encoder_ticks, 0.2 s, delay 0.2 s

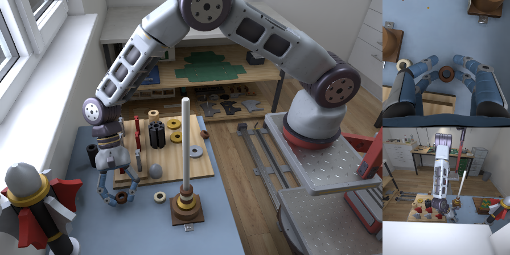R joints 1 53 88 40 53 -40, 905 115 42, -9 52 -85, 99 16 -1, 27, tips 18 -22 145, 18 21 145, -18 24 146, -18 -23 146. Torso joints 364. Base. Camera 790 617 686, -13 -77 -63, -99 16 1
2065,2657,3049,2508,2655,1596,27,18,-22,145,18,21,145,-18,24,146,-18,-23,146,364,0,0,2048

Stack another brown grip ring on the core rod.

2065,2626,3052,2495,2676,1618,27,18,-22,145,18,21,145,-18,20,145,-18,-20,145,364,0,0,2048
